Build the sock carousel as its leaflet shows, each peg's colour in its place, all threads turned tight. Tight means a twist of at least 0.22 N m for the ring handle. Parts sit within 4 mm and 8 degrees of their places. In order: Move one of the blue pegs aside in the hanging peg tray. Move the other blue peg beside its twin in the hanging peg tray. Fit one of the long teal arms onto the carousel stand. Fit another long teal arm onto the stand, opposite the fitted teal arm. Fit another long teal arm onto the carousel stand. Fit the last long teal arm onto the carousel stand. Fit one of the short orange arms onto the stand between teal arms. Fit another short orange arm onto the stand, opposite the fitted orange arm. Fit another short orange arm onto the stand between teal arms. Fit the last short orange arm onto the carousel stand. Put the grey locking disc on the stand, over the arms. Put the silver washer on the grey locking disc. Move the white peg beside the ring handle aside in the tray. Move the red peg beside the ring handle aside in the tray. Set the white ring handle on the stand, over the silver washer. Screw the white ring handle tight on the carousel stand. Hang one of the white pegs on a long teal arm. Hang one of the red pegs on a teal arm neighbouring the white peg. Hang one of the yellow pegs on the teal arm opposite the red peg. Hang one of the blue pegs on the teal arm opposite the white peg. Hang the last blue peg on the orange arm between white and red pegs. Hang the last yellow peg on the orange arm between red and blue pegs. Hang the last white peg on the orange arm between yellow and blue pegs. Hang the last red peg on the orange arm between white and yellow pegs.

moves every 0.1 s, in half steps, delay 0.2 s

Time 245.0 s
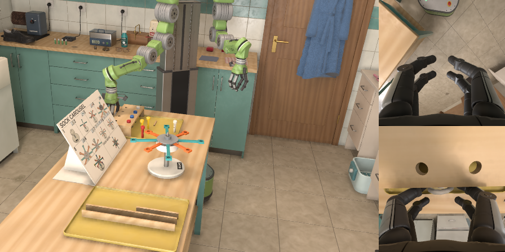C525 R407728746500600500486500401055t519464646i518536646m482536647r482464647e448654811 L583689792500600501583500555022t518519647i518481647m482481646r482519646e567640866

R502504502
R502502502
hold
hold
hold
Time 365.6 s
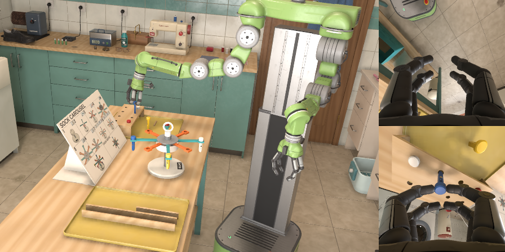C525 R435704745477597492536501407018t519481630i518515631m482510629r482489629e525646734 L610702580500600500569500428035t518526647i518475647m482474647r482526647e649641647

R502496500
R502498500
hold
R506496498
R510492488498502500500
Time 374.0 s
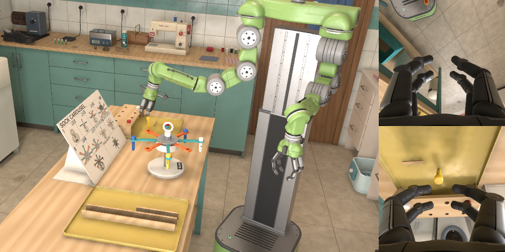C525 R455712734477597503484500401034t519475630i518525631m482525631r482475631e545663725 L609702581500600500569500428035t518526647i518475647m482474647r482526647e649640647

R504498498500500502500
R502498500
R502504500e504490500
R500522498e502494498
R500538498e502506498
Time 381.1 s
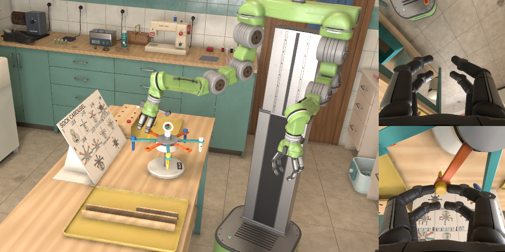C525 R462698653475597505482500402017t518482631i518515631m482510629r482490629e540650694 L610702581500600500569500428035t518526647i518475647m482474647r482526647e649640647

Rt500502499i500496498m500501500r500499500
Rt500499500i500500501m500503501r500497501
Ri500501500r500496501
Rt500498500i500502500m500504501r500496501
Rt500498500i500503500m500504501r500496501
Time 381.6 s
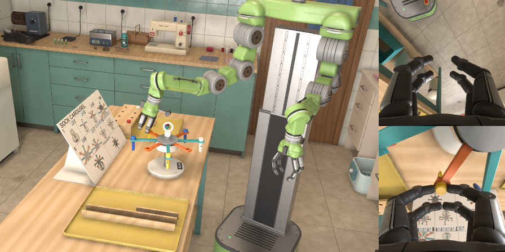C525 R462698653475597504482500402018t518481630i518516631m482509628r482491628e540650694 L610702580500600500569500428035t518526647i518475647m482474647r482526647e649640647

Rt500495501i500505500m500505501r500495501
Rt500490501i500511500m500512501r500487501
Rt500492501i500512501m500512501r500488501
Rt500498500i500511501m500509501r500491501
Rt500502499i500504501
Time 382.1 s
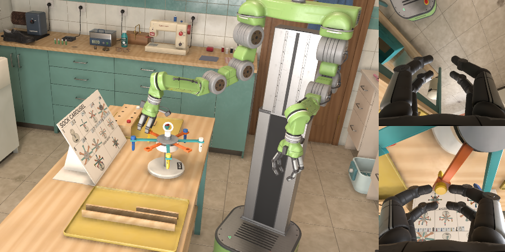C525 R462699653475597504482500402036t518472631i518524630m482520629r482479630e540650694 L610702580500600500569500428035t518526647i518475647m482474647r482526647e649640647

Rt500503499i500498500m500502501
hold
R502490502i500497500r500499500
R502480502
R502466506
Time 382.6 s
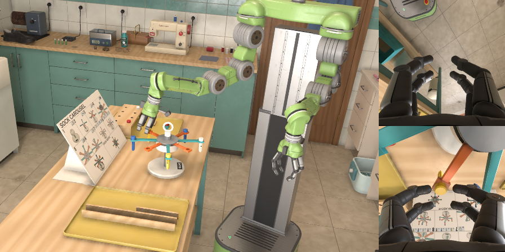C525 R462698653475597505482500402035t518475630i518526630m482525630r482476630e540650694 L610702580500600500569500428035t518526647i518475647m482474647r482526647e649640647

R500456516502502500500
R494460542
R488474570502504502500
R484494596502506504500
R482508612502506504500
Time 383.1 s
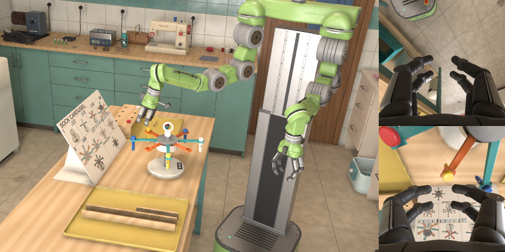C525 R460690661474596506481501402034t518475630i518525630m482525630r482475630e540648698 L610702580500600500569500428035t518526647i518475647m482474647r482526647e649640647

R484516616502506504500
R486520618502508504500
R486522616502508504500
R484524616502508504500
R482524616502508506500
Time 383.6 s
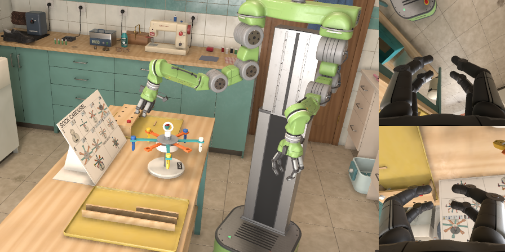C525 R455694691471595508475501403034t518475630i518525630m482525630r482475630e544654710 L610702581500600500569500428035t518526647i518475647m482474647r482526647e649640647

R480524616502508506500
R478522616504508506500
R474522614504508506500
R470522612502508506500
R468522612502508506500
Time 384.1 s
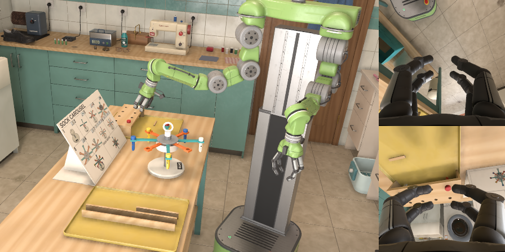C525 R449701722468594512468501405034t518475630i518525630m482525630r482475630e545657720 L610702581500600500569500428035t518526647i518475647m482474647r482526647e649640647

R468522612502508506500
R468520612502506506500
R472520610502506506500
R476518604502506506500
R482512584502506506500
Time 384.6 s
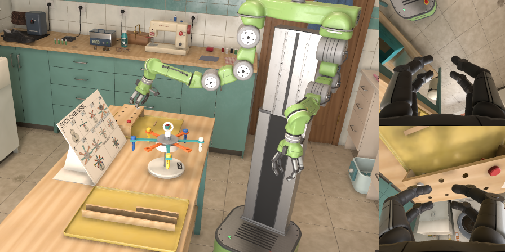C525 R440707752465593514462500407034t518475630i518525630m482525630r482475630e538657729 L609702581500600500569500428035t518526647i518475647m482474647r482526647e649640647

R488506558
R494502530502502504500
hold
hold
hold
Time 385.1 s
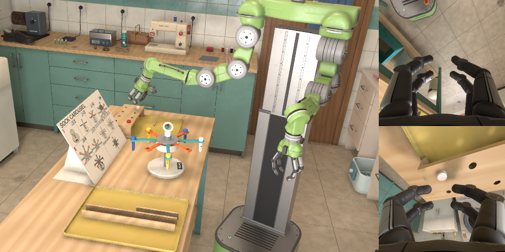C525 R437709765463591516459500409034t518475630i518525630m482525630r482475630e535656734 L609702581500600500569500428035t518526647i518475647m482474647r482526647e649640647

hold
R502518500
R500538498
R502544498
R502534500
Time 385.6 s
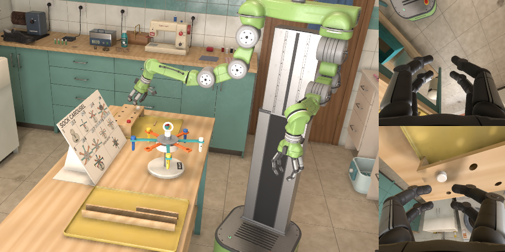C525 R437714765463591516459500409034t518475630i518525630m482525630r482475630e535657734 L610702581500600500569500428035t518526647i518475647m482474647r482526647e649640647

R502520500
hold
R504500500
hold
Rt500502500i500498501m500497500r500503500
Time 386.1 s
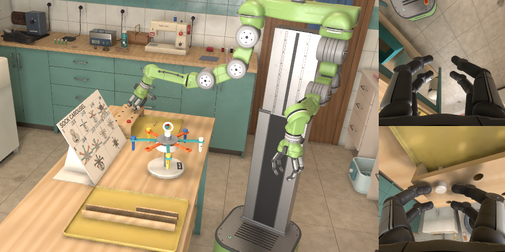C525 R437718765462591517459500409034t518475630i518525630m482525630r482475630e534658734 L610702580500600500569500428035t518526647i518475647m482474647r482526647e649640647

Rt500508500i500492500m500492500r500508500
Rt500503500i500497500m500497500r500503500
Rt500503499i500495498m500495498r500505498
Rt500505497i500491496m500491495r500509495
Rt500507497i500489495m500488494r500512494
Rt500506498i500490496m500490496r500510496
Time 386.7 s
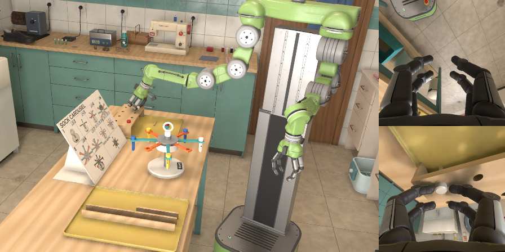C525 R437719765463591517459500409023t518480629i518519629m482519630r482481629e535658734 L609702580500600500569500428035t518526647i518475647m482474647r482526647e649640647

Rt500504499i500495499m500497500r500503500
R502494500t500502500i500498500m500503503r500497503
hold
R502492500i500497499
R502486502t500505499i500494499m500499501r500501501
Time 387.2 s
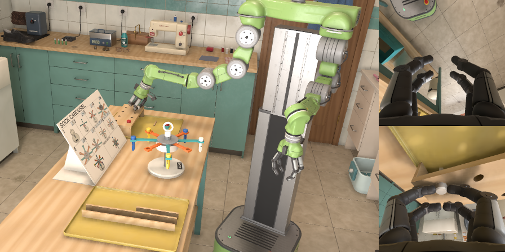C525 R437718765463591517459500409017t518483629i518516629m482511627r482489627e535658734 L609702581500600500569500428035t518526647i518475647m482474647r482526647e649640647

R502476502
R504462500
R504450500
R502444500t500505498i500492497m500498499r500502499
R502444502i500491496m500497499
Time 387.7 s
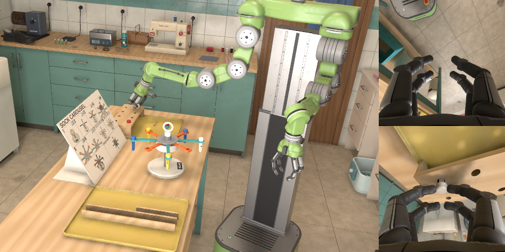C525 R437712765462591517459500409017t518484630i518516630m482511628r482489628e535657734 L609702581500600500569500428035t518526647i518475647m482474647r482526647e649640647

R502456502t500504498i500494497m500499500r500501500
R502470502m500501501r500499501
Rt500503499i500495498m500503501r500498501
R502492500r500498501
Ri500496499r500498501
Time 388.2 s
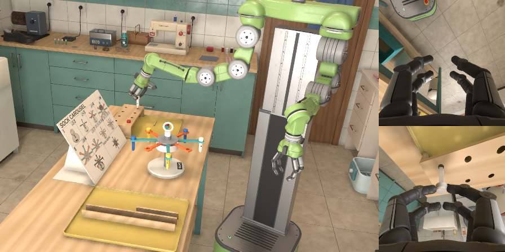C525 R437702765462591517459500409017t518484631i518516630m482509628r482490628e534654734 L609702581500600500569500428035t518526647i518475647m482474647r482526647e649640647

Ri500496498
hold
hold
hold
R504498502i500495498
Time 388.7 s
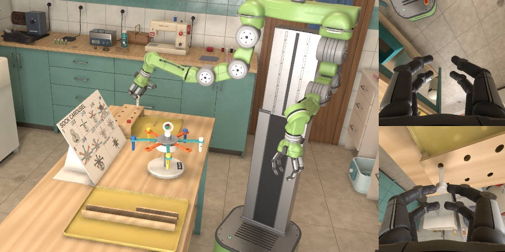C525 R437701765462591517459500409017t518483631i518516630m482511629r482488629e534654734 L609702580500600500569500428035t518526647i518475647m482474647r482526647e649640647

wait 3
R504492490i500494497r500501499
R506486476500498500500m500499500
R512480450500492498500
R518478426500490498500
R524476406500488498500t500504498
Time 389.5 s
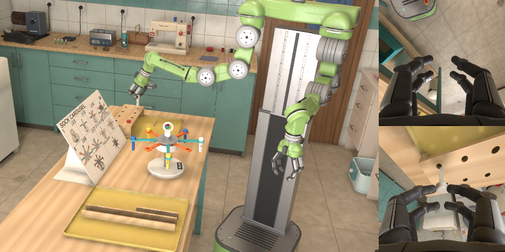C525 R437700761462591516460500408017t518483631i518516630m482511629r482489629e535654732 L609702581500600500569500428035t518526647i518475647m482474647r482526647e649640647

R530474394498484498500t500505497i500493497m500499499r500502499
R532474390498484498500i500492496m500498498
R532476392498484498500t500506497i500491496m500497498r500503499
R534476392498482500500m500497499
R534474392498482500500t500506497i500490495m500497499r500503499
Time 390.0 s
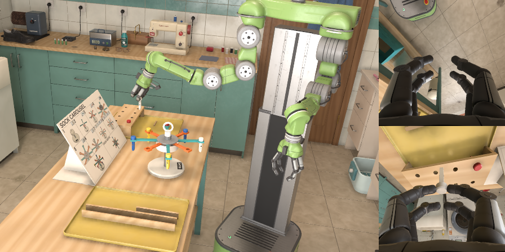C525 R444694735462592512472501404016t518484631i518516630m482510628r482490628e543655723 L610702580500600500569500428035t518526647i518475647m482474647r482526647e649640647

R534474390498482498500i500491496m500499500r500501500
R532474390500482498500t500505497i500492496m500501500r500499500
R528472388500482498500t500504498i500493497m500503501r500498501
R524472390498482500500t500503499i500495498m500504502r500497502
R522472390498480500500r500497502
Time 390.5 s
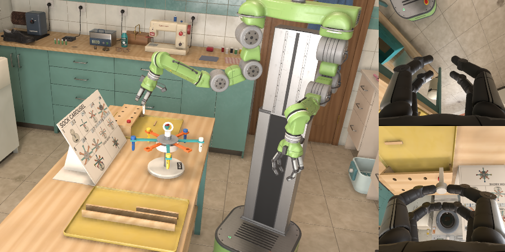C525 R452687706461592506488501401016t518484630i518516630m482508627r482492627e548654715 L610702581500600500569499428035t518526647i518475647m482474647r482526647e649640647

R520474390498480500500t500502499i500496498r500497501
R516472388498482500500m500502501
R514474388498484500500
R512476388498484500500
R512478388500484502500t500504498i500494497m500499499r500501499
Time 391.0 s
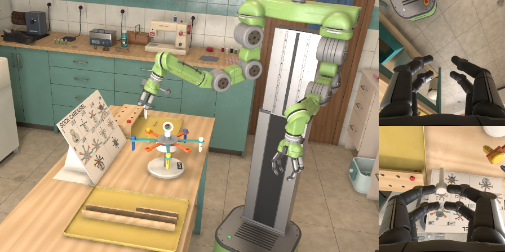C525 R456680676460592499504500400017t518483631i518516630m482512629r482488629e546650706 L610702580500600500569500428035t518526647i518475647m482474647r482526647e649640647

R512484388500484502500t501505497i500492496m500496498r500503498
R514492388498484502500i500493497m500497499r500503499
R516496388498484502500t500505498r500501500
R518502388498484502500i500492497m500499500r500502500
R520506390498486502500t500506498i500491496m500498499r500502499
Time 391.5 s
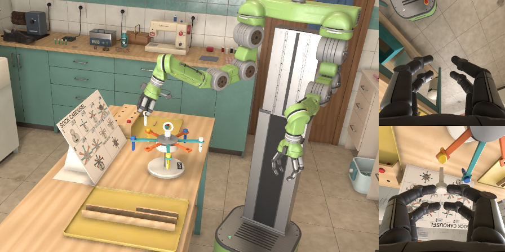C525 R459677646460591493518501402017t519483630i518516630m482509628r482490628e541645693 L610702580500600500569500428035t518526647i518475647m482474647r482526647e649640647

R524506390498486504500t500506497
R526506396498488504500
R524508410498488502500t500505497i500492496m500501500r500499500
R518506436498492502500t500503498i500494497m500503501r500497501
R512504462498494502500t500503499i500495498m500504502r500496502
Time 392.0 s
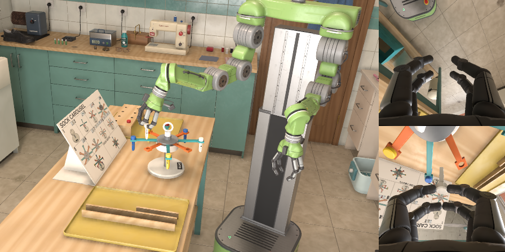C525 R464679616459591489530501405016t518484631i518516630m482508627r482492627e540639678 L610702580500600500569500428035t518526647i518475647m482474647r482526647e649640647

R506502486t500502499i500496498
R504500500
hold
R502498502
hold
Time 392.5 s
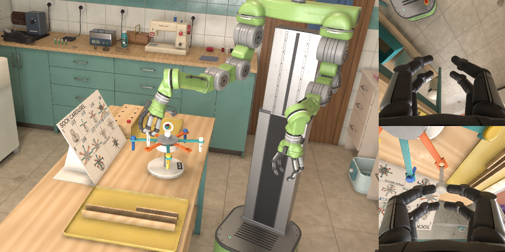C525 R466680609459590486533501406017t518483631i518516630m482511629r482488629e540638676 L610702580500600500569500428035t518526647i518475647m482474647r482526647e649640647

hold
hold
R500498502
hold
hold
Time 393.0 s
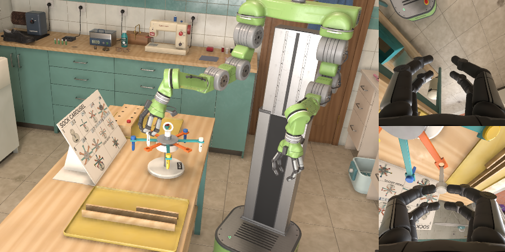C525 R466680609459590486534501406017t518483631i518516630m482511629r482488629e540639676 L610702580500600500569500428035t518526647i518475647m482474647r482526647e649640647

hold
R502510502502500502500
R504520502502500504500
R504522502
R502518502
R502510502
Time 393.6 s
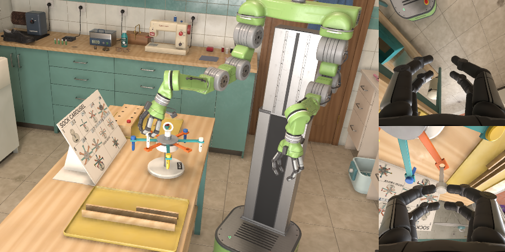C525 R466683609458590487534502406017t518483631i518516630m482511629r482488629e541640676 L610702580500600500569500428035t518526647i518475647m482474647r482526647e649640647

hold
hold
R502498502
R502502502
R502522502502500498500
R502546502502500496500
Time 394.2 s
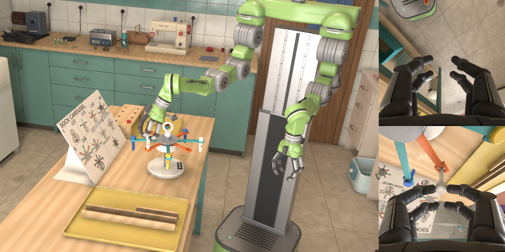C525 R466685609458590487534502406017t518483631i518516630m482511629r482488629e541641676 L610702580500600500569500428035t518526647i518475647m482474647r482526647e649640647

R502558502502500494500
R502552500
R502532500500500498500t500504499i500495498m500499500r500501500
Rt500503499m500501500r500499500
Ri500496498
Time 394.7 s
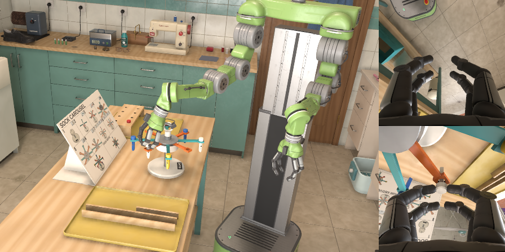C525 R466697609461591489534503406017t518483631i518516630m482511629r482488629e540643675 L610702580500600500569500428035t518526647i518475647m482474647r482526647e649640647

hold
Rm500499500r500501500
Rt500501500i500499500m500499500r500501500
Rt500499500i500501500m500500499r500499500
Rt500498500i500501500m500502500
Rt500498500i500502500m500503500r500497500
Rt500497500i500502500m500504501r500497500
Rt500494500i500506500m500508501r500493500
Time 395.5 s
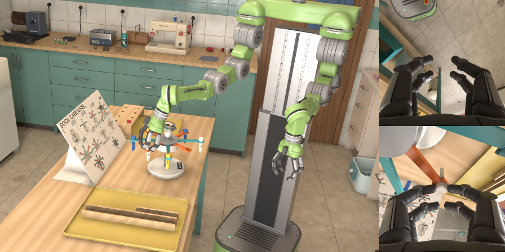C525 R466697609461591489533502406020t519482631i518517630m482512629r482487629e540643675 L610702580500600500569500428035t518526647i518475647m482474647r482526647e649640647

Rt500491500i500507500m500510501r500490501
Rm500509501
Ri500503500
Rt500501499r500497501
hold
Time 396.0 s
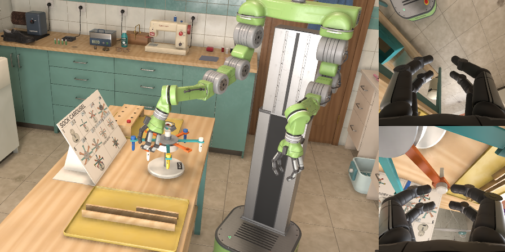C525 R466698609461591489533503406036t518473631i518525630m482523630r482477630e540643675 L610702580500600500569500428035t518526647i518475647m482474647r482526647e649640647

hold
Rt500501500
R502496502
R502488504
R502476506e498498500
R496458518e496496506
R490448536500502498500e492494514
